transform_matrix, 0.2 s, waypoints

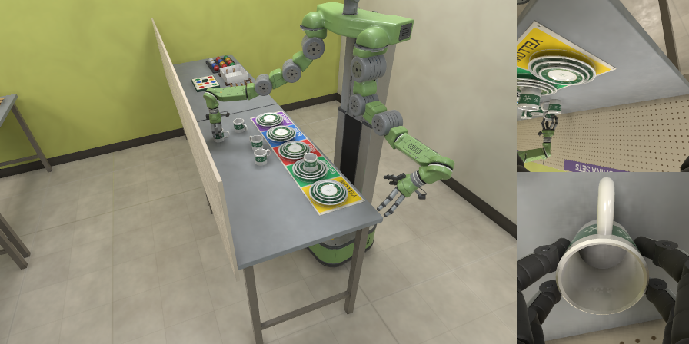R 568 -494 872, 0 0 -100, 42 91 0, 53, tips 19 -35 146, 18 34 146, -18 33 146, -18 -34 146. L 259 540 974, 41 -53 -74, 79 61 0, 126, tips 19 101 127, 18 -102 129, -18 -102 128, -18 102 129. Base. Camera 1136 1214 1919, -34 -71 -61, -87 48 -7
right matrix: -0.908 0.418 0.000 0.568 0.418 0.908 0.003 -0.494 0.001 0.003 -1.000 0.872; gripper: 0.053; thumb: 0.019 -0.035 0.146; index: 0.018 0.034 0.146; middle: -0.018 0.033 0.146; ring: -0.018 -0.034 0.146
left matrix: -0.455 0.789 0.413 0.259 0.587 0.615 -0.526 0.540 -0.669 0.003 -0.743 0.974; gripper: 0.126; thumb: 0.019 0.101 0.127; index: 0.018 -0.102 0.129; middle: -0.018 -0.102 0.128; ring: -0.018 0.102 0.129
base: 0.000 0.000 0.000

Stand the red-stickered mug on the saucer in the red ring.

right matrix: -0.908 0.418 -0.002 0.559 0.418 0.908 0.003 -0.487 0.003 0.002 -1.000 0.919; gripper: 0.038; thumb: 0.018 -0.020 0.143; index: 0.018 0.010 0.141; middle: -0.018 0.011 0.140; ring: -0.018 -0.010 0.141
left matrix: -0.455 0.789 0.414 0.259 0.587 0.615 -0.527 0.541 -0.670 0.003 -0.743 0.974; index: 0.018 -0.102 0.128; ring: -0.018 0.103 0.128
